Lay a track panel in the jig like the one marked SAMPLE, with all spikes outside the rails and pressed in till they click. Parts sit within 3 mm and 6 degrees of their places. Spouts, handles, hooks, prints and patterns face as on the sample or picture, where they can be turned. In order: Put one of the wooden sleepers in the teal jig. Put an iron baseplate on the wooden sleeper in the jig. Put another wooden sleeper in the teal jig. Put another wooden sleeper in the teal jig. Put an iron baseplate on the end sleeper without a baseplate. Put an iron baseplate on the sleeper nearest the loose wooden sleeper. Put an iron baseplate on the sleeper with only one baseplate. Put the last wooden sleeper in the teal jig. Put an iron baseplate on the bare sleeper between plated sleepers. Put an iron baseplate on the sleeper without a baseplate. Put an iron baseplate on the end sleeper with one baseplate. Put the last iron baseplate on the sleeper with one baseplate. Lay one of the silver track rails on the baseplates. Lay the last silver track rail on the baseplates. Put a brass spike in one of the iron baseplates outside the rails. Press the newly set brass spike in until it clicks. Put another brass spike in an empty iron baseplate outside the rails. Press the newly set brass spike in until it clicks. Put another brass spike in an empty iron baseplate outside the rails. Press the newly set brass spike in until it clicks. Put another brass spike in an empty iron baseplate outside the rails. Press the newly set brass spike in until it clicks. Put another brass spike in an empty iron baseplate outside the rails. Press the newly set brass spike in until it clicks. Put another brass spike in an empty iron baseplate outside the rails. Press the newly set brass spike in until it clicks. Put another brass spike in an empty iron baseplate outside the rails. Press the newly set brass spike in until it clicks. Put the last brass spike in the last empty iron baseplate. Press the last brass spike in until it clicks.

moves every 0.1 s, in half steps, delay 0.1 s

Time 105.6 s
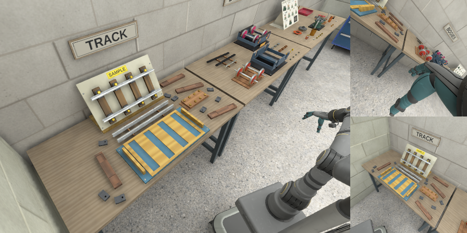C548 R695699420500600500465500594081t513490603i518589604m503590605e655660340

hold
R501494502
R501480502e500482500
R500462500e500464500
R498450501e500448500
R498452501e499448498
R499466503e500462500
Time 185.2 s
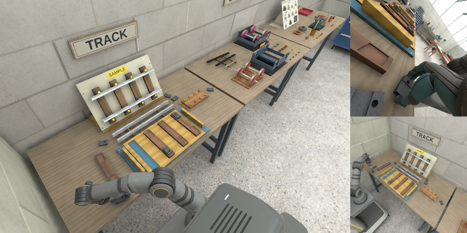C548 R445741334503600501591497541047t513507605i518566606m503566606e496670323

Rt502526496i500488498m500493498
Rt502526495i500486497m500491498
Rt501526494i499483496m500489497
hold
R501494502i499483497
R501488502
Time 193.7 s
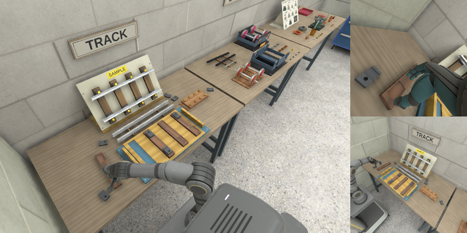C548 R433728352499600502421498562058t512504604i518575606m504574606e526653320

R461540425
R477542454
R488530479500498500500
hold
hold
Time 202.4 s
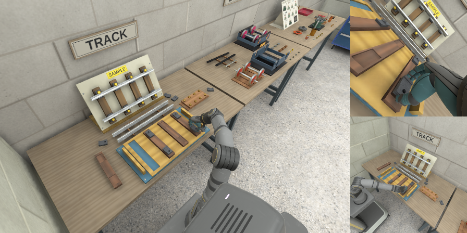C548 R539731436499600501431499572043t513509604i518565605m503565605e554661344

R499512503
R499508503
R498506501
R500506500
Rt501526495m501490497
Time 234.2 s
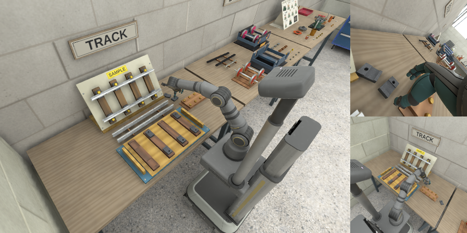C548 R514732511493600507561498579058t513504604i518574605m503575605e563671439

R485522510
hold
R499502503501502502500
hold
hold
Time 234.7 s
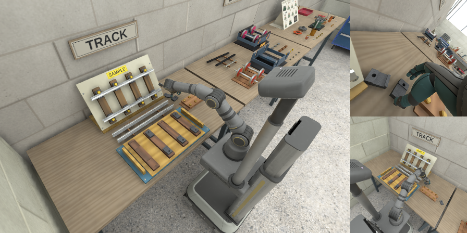C548 R511736513491599511566498575058t513504604i518574605m503575605e561674440

hold
R503514501
R502526499
R502532499
R500526500
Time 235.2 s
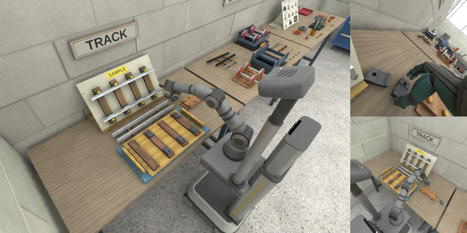C548 R511738513491599511567498575058t513504604i518574605m503575605e561674440

hold
R501506502
hold
hold
Rt500503500i500497500m500497500
Rt500505500i500495500m500495500
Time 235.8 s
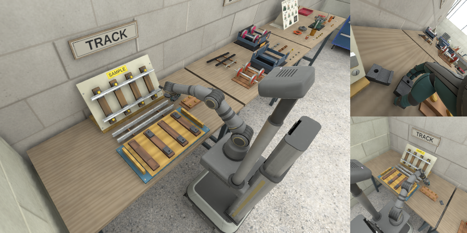C548 R511741513491599511567498575058t513504604i518574605m503575605e560675440

Rt500505500i500495500
Rt500505500i500495500m500495500
Rt500505500i500495500m500495500
Rt499500500i500495500m500495500
Ri499500500m500495500
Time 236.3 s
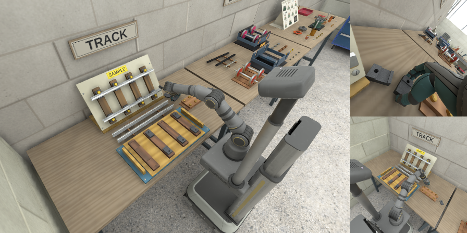C548 R511741513491599511567498575046t513509604i518567605m503568606e560675440

Rt500509499i500495499m500498499
Rt501520498i500490499m500496499
Rt502528495i500485497m500494498
Rm500493498
Rt502526495i499483497m500490498
hold
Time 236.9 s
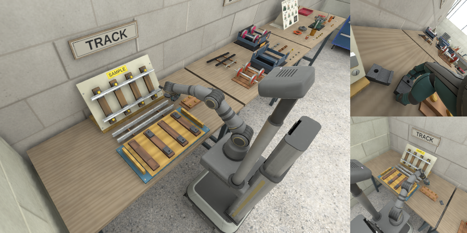C548 R511741513491599511567498575043t513511605i518566605m503567605e560675440

R500494500t502526494
R500488500
R500478500
R502468499500498500500
R498456492500492500500
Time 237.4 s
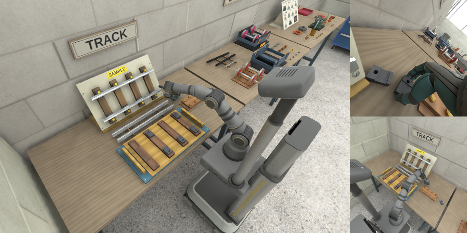C548 R511739513491599511567498575043t513511605i518566605m503567605e560675440

R492446482500484500500
R478444460500476500500
R466450439500470500500
R457460423500466500500
R454472413500464500500
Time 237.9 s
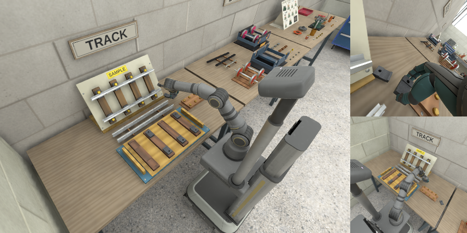C548 R507729506489599509556498583043t513511605i518566605m503567605e564670436

R452480410500464500500
R452488410500464500500
R452492408498464501500
R452494408498466501500
R452496408498464501500
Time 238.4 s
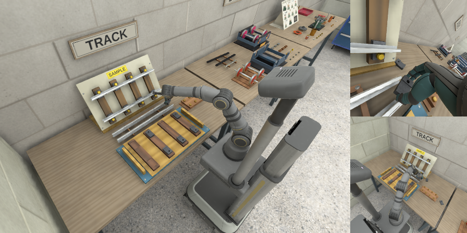C548 R497726487487599506533498594043t513511605i518566605m503567605e567664428

R452498408500464500500
R452498408500464500500
R452498408500464500500
R450498409498464501500
R450498409498464501500
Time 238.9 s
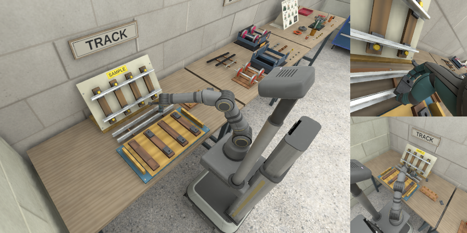C548 R487726468486599503508498600043t513511605i518566605m503567605e568662423

R450498409498464501500
R452498410500464500500
R452498408500464500500
R452498410500464500500
R450498409500464500500
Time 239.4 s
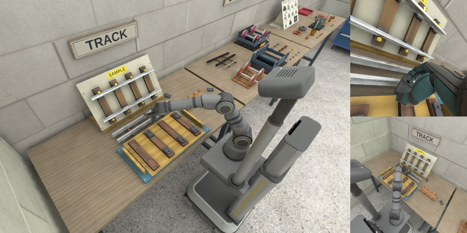C548 R476726449486599499483498599043t513511605i518566605m503567605e567662419

R450498409500464500500
R452500408498464501500
R452498408498464501500
R452500410498464501500e477518492
R451500411500464500500
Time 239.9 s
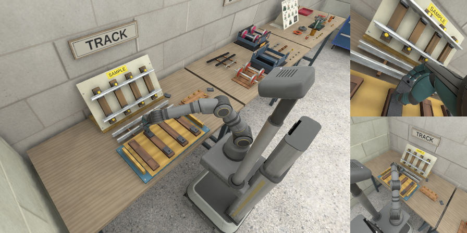C548 R466726430487599496459499591043t513511605i518566605m503567605e563664416

R451502411500464500500
R452504412501464502500
R456506417499468503500
R463510429498472501500
R474516448498478501500
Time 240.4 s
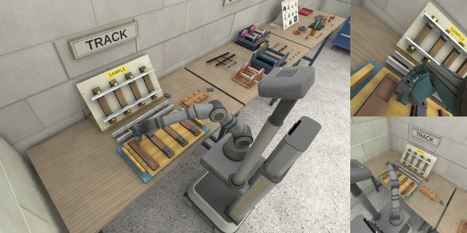C548 R456727412488599493438498578043t513511605i518566605m503567605e557670413

R484520470
R493516488
R498510496500498500500
R500502500500498500500
hold
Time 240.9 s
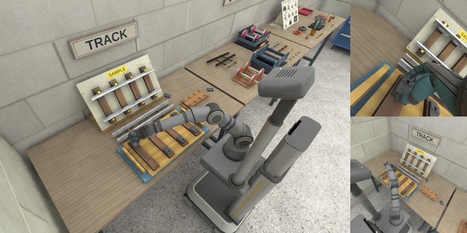C548 R453730407489599492432498573043t513511605i518566605m503567605e554673411

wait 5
R502498504
hold
hold
hold
R501504502
R500512500502500499500
R500514500
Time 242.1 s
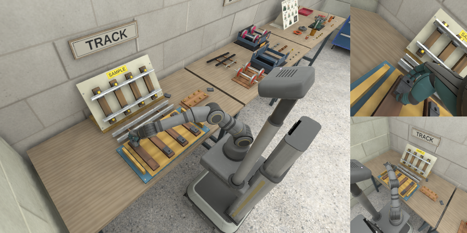C548 R453730407489599492431498573043t513511605i518566605m503567605e554673412

hold
R501504502
R501504502
hold
hold
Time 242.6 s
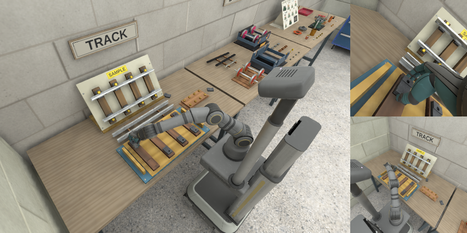C548 R453733407489599492431498573043t513511605i518566605m503567605e554673411

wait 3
R501500502
hold
hold
R501502502t501513498i500491499m501495499
Rt500501500i500499500m500499500
Rt500499500i500501500m500501500
Rt500499500i500502500m500502500
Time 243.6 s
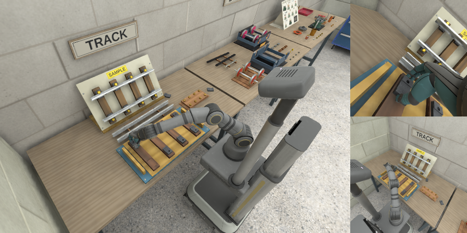C548 R453733407489599493431498573046t513509605i518567605m503567605e553673411

R501498502t500499500i500503500m500503500
R501496502t500498500i500503500m500504501
R501490502t500493500i500507500m500509501
R501484502t500495500i500505500m500509500
R506474506500504500500t500497500m500505500
